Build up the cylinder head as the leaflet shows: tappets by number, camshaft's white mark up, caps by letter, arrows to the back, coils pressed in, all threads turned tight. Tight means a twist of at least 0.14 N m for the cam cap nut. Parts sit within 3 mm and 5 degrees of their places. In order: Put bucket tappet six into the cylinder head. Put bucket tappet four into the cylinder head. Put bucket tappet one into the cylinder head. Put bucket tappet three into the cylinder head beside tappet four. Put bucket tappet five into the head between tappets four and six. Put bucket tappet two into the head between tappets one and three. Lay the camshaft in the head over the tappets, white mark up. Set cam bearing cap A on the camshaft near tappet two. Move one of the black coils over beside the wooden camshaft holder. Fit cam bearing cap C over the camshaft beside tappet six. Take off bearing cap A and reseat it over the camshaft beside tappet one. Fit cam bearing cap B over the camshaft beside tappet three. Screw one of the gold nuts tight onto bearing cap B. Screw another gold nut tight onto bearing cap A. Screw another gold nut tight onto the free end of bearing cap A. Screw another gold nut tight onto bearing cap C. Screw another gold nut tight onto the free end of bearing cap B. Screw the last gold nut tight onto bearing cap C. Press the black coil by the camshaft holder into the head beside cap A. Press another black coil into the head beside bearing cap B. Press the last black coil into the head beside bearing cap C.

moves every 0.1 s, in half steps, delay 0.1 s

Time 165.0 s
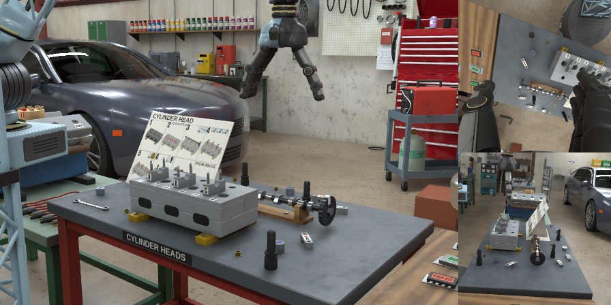C512 R534528557500600501409499541152t500408676i530590678m500590678r470590678e426420538

hold
Ri500503499r500503499
Ri500513494r500513494
Ri500520490r500520490
Ri500528483r500528483
Ri500522485r500522485
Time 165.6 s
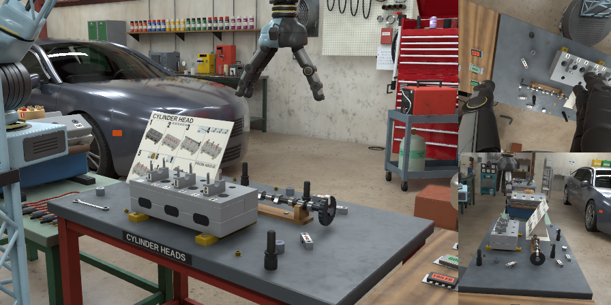C512 R534528557500600501409499541152t500408676i530605671m500590678r470605671e426420538

Ri500512491r500512491
Ri500506495r500506495
Ri500503497r500503497
hold
R499500498500504500500t500504500i500502498m500497500r500502498
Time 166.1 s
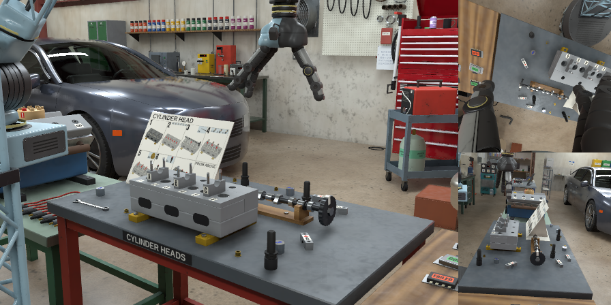C512 R534528557500600501409499541152t500407676i530622659m500590678r470622659e426420538

R498498496500510500500t500507500m500493500
R498528494500520500500t500510500m500490500
R499576492500530500500t500510500m500490500
R500612489500536500500t500510499m500490499
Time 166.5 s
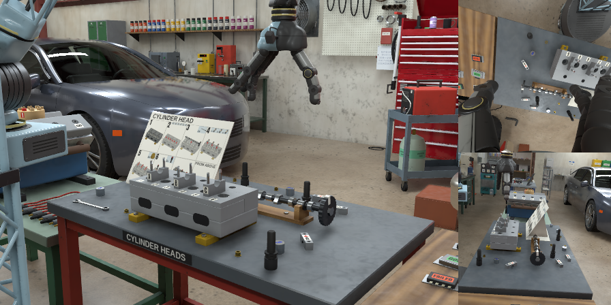C512 R534533556500600501414499550142t500416676i530622660m500581679r470622660e427420539

R499620487500538500500t500508499m500490499
R495618487500538500500t500507500m500489500
R495618489499538498500t500506500m500489500
R497620488499538498500t500507500m500489500
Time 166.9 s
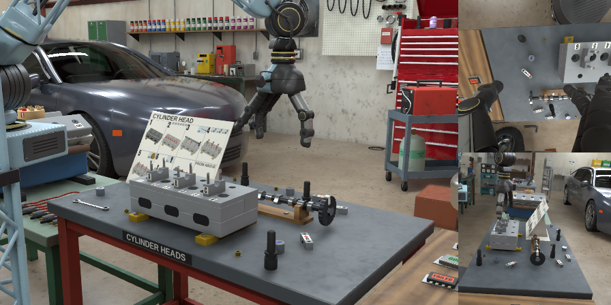C512 R534559554499600500432499573119t500425676i530622660m500568678r470622660e435426539

R497618488500538500500t500507500m500489500
R497618488499538498500t500508500m500489500
R497620488499538498500t500508499m500489500
R497616488499538498500t500509500m500488500
